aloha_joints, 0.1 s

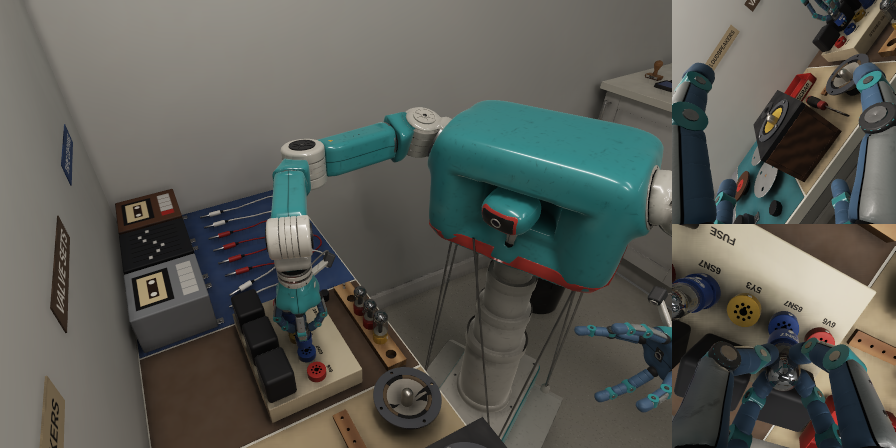R joints 86 43 -66 70 90 -95 -1, 569 -208 137, -1 0 -100, 71 71 0, 19, tips 0 -15 122, 15 0 122, 0 18 123, -19 0 123. L joints -11 39 16 143 -98 43 -120, 377 256 197, 72 -69 -7, -69 -71 -11, 126, tips 0 73 123, 73 0 123, 0 -73 123, -73 0 123. Torso joints 381. Base. Camera 942 219 783, -61 -53 -59, -63 77 -5
[-0.190, 0.677, 0.273, 2.501, -1.714, 0.749, -2.091, 1.00, 0.000, 0.073, 0.123, 0.073, 0.000, 0.123, 0.000, -0.073, 0.123, -0.073, 0.000, 0.123, 1.499, 0.755, -1.160, 1.227, 1.569, -1.666, -0.011, 0.15, 0.000, -0.015, 0.122, 0.015, 0.000, 0.122, 0.000, 0.018, 0.123, -0.019, 0.000, 0.123, 0.381, 0.000, 0.000, 0.000]

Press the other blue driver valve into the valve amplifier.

[-0.190, 0.677, 0.273, 2.502, -1.715, 0.749, -2.090, 1.00, 0.000, 0.073, 0.123, 0.073, 0.000, 0.123, 0.000, -0.073, 0.123, -0.073, 0.000, 0.123, 1.482, 0.769, -1.154, 1.259, 1.562, -1.644, -0.042, 0.04, 0.000, 0.012, 0.101, -0.024, 0.000, 0.089, 0.000, -0.022, 0.089, 0.021, 0.000, 0.089, 0.381, 0.000, 0.000, 0.000]
